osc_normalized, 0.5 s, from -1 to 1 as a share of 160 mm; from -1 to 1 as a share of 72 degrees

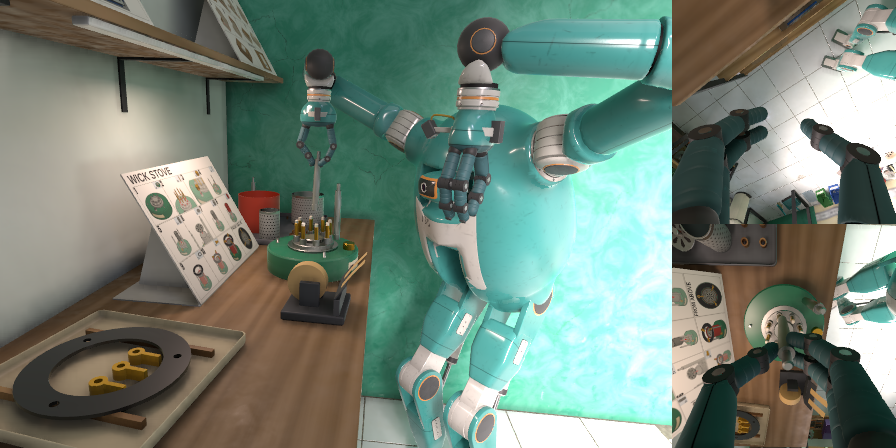R 358 -242 276, -1 -1 -100, -83 56 0, 6, tips 0 -13 145, 12 10 146, -12 10 146. L 402 287 258, 1 0 -100, -96 -27 -1, 35, tips 0 27 145, 12 -25 146, -12 -25 147. Base. Camera 919 722 386, -53 -81 -24, -84 54 4

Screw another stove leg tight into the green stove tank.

[0.185, 0.456, 0.003, 0.003, 0.004, 0.288, 1.00, 0.000, 0.000, 0.000, 0.000, 0.000, 0.000, 0.000, 0.000, 0.000, 0.000, 0.000, 0.000, 0.000, 0.000, 0.000, 0.44, 0.000, 0.000, 0.000, 0.000, 0.000, 0.000, 0.000, 0.000, 0.000, 0.000, 0.000, 0.000]
